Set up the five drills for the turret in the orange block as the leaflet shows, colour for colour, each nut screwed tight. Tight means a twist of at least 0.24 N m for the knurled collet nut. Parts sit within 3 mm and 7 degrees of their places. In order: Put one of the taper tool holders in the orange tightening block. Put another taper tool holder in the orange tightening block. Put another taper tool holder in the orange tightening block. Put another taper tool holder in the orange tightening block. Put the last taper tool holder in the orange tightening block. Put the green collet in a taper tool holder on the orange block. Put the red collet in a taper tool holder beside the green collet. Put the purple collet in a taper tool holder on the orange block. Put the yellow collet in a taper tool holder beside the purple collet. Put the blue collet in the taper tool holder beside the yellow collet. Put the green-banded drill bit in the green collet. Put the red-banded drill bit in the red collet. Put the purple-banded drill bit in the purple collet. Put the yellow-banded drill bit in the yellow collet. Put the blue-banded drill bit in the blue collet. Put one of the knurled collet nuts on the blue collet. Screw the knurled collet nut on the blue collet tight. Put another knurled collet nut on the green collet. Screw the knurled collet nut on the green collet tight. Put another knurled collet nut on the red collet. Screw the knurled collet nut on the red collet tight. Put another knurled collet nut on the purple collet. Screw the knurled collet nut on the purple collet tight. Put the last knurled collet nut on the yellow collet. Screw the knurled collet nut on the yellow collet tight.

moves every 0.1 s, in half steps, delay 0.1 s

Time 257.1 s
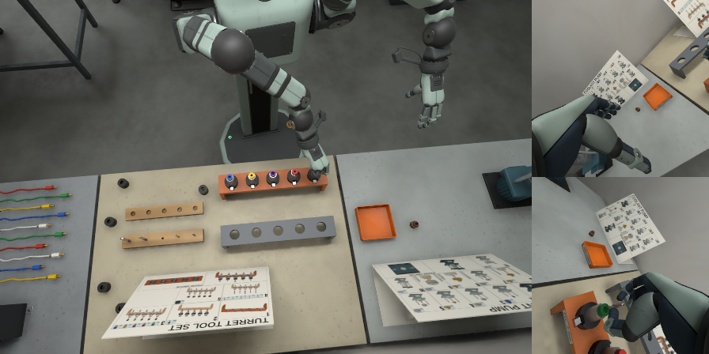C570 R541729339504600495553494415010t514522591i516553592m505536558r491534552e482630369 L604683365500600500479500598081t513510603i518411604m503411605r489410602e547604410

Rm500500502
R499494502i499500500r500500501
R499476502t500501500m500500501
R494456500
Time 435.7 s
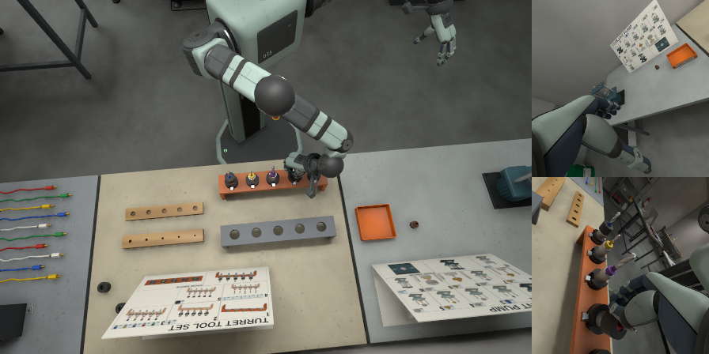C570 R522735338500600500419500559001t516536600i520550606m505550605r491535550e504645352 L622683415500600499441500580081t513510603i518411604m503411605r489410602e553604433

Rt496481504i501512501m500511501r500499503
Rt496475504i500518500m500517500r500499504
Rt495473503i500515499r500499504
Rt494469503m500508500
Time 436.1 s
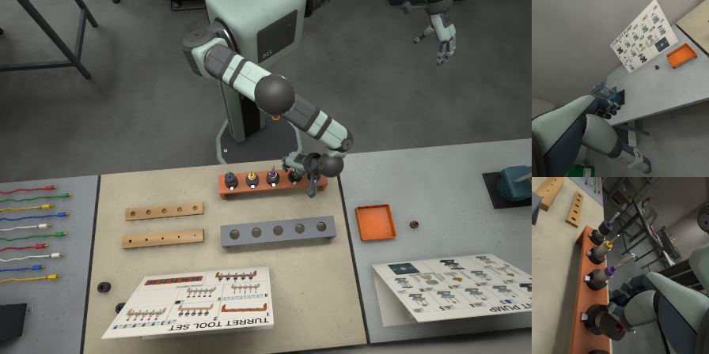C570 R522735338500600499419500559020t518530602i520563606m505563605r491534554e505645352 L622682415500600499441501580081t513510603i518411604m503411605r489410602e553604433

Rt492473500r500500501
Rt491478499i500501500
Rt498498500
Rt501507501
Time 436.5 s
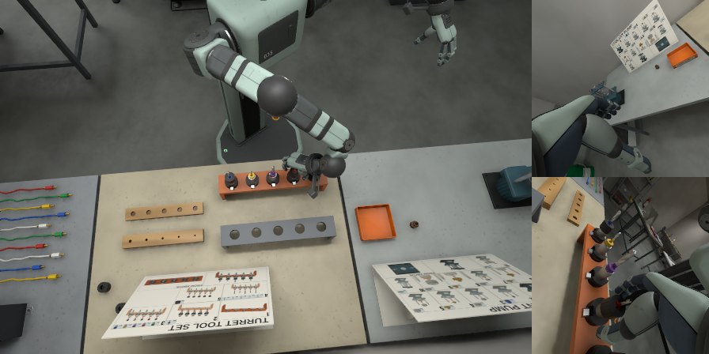C570 R523735338500600500419500559056t510500604i520568605m505568605r491533555e505646352 L623683415500600500441500580081t513510603i518411604m503411605r489410602e553604433

Rt502510501
Rt502506500
Rt501503500
R499500502
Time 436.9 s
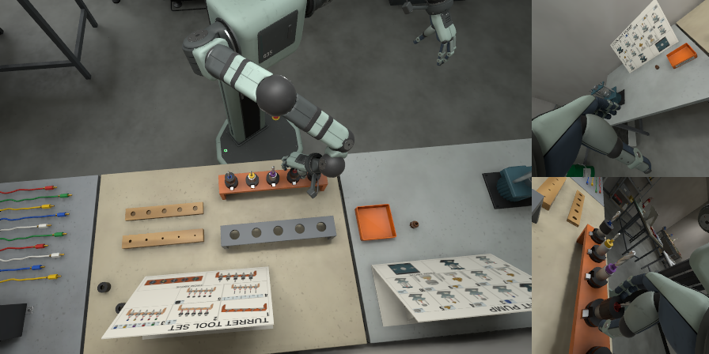C570 R523735338500600500419500559047t512509605i520569605m505568606r491534555e505646352 L623683415500600499441500580081t513510603i518411604m503411605r489410602e552604434

hold
hold
R502498501498500499500t500501500i500499500m500498500
R506498500t500503500i500498500
R506498500498496499500t501515498i499493499m500493498r500500499
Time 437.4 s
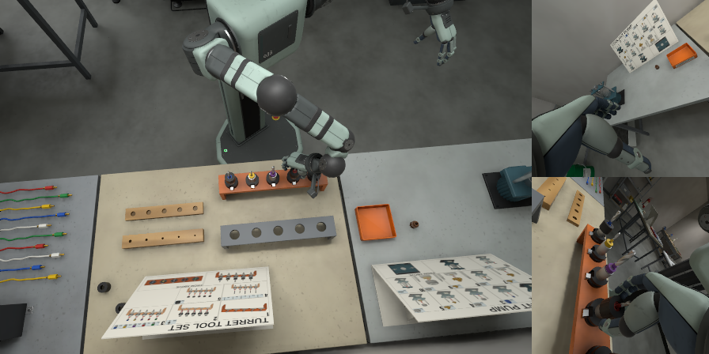C570 R523735338500600500419500559046t512510605i520568605m505568606r491534555e505646352 L623683415500600499441500580081t513510603i518411604m503411605r489410602e552604433

R502500501500490500500t500502500i500498500m500499500r500501500
R497500503500486500500
R496500502500482500500r500500501
R497498500498466499500i500501500
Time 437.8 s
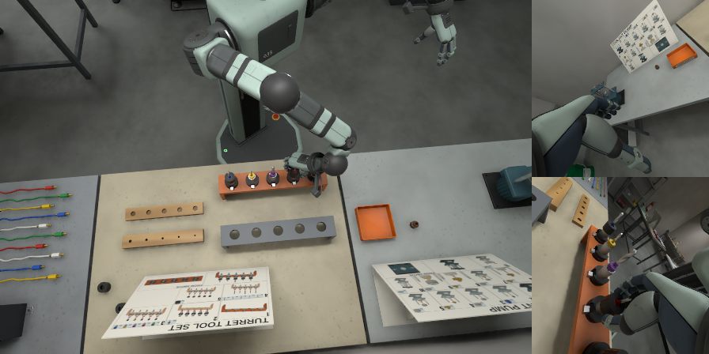C570 R524735338500600499416501554037t513515604i520565605m505565605r491534555e507646354 L623683415500600499441500580081t513510603i518411604m503411605r489410602e552604433

R499498502500448500500
R497498503500430500500
R497500503500420500500e522466548
R499498502498416499500
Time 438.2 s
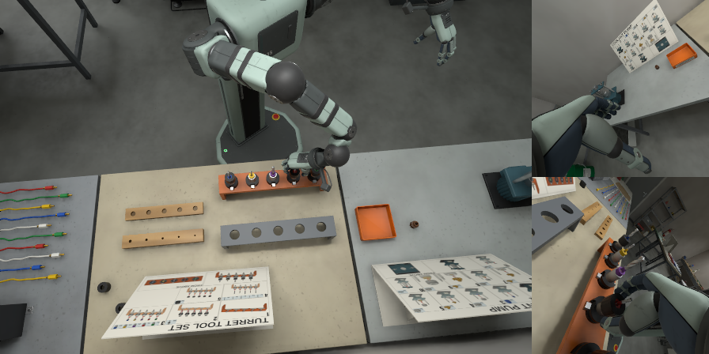C570 R524735338501600499402501522040t512513605i520566605m505566605r491534556e510642360 L623683415500600499441500580081t513510603i518411604m503411605r489410602e552604433

R499498502498416499500
R497500503500414500500e497472521
R497500503500416500500e491478508
R499498502500422500500e484482497
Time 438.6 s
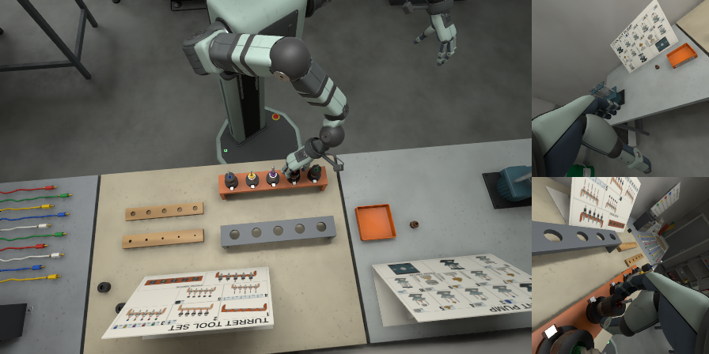C570 R525735338501600499408501461041t512513605i520566605m505566605r491534556e512634368 L623683415500600499441500580081t513510603i518411604m503411605r489410602e553604433

R500498500500436500500
R497500500500462500500
hold
hold
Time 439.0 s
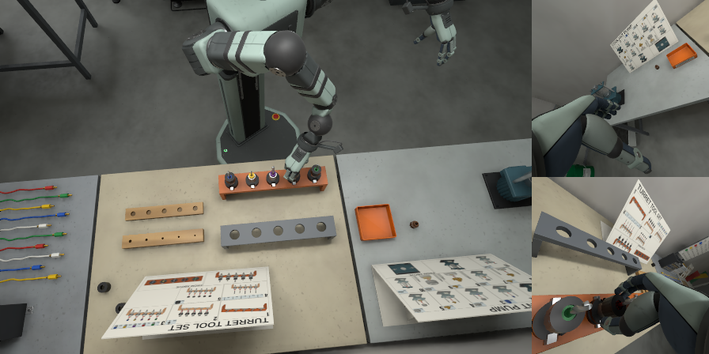C570 R525735338501600500434500425041t512513605i520566605m505566605r491534556e509630368 L623683415500600499441500580081t513510603i518411604m503411605r489410602e552604433

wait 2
Rt500502500i500499500m500498500
Rt500505500i500495500m500495500
Rt500505500m500495500
R499498502t500505500i500496500m500494500
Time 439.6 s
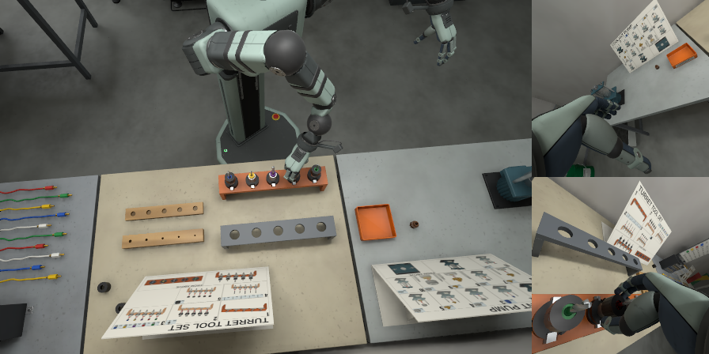C570 R525735339501600500434500425037t512514605i520565605m505564606r491534556e509630368 L623683415500600499441500580081t513510603i518411604m503411605r489410602e552604433

Rt500505500i500496500m500500499
Rt500504500i500496500
Rt500504500i500501500
Rt501507498i500496499m500494499r500500499
